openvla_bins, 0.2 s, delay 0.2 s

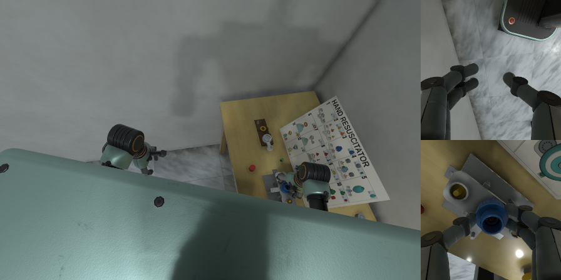R 329 205 795, 1 42 91, 75 60 -28, 36, tips 0 -27 144, 12 26 147, -12 26 146. L -228 95 712, 0 41 91, -3 91 -41, 34, tips 0 26 145, 12 -25 147, -12 -25 146. Base. Camera 1605, 0 -42 -91

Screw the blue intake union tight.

128 128 128 128 128 128 88 128 126 128 128 131 128 128 131 128 128 128 128 128 128 128 69 128 128 128 128 128 128 128 128 128 128 128 128
